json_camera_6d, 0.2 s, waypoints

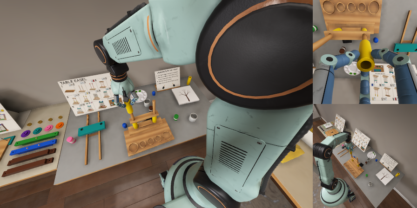R -143 -9 519, -1 63 78, -99 -14 9, 27, tips 0 -20 146, 19 11 146, -19 11 146. Base. Head -17 53. Camera 1562, 0 -61 -79
{"arm": {"position": [-0.143, -0.009, 0.519], "rotation": [-0.161, 0.769, -0.619, -0.987, -0.135, 0.089], "gripper": 0.027, "thumb": [0.000, -0.020, 0.146], "index": [0.019, 0.011, 0.146], "middle": [-0.019, 0.011, 0.146]}, "base": [0.000, 0.000, 0.000], "head": [-0.300, 0.918]}

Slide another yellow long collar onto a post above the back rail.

{"arm": {"position": [-0.143, 0.014, 0.549], "rotation": [-0.161, 0.769, -0.618, -0.987, -0.136, 0.088], "gripper": 0.011, "thumb": [0.000, -0.014, 0.144], "index": [0.012, 0.007, 0.143], "middle": [-0.011, 0.006, 0.142]}, "base": [0.000, 0.000, 0.000], "head": [-0.299, 0.918]}
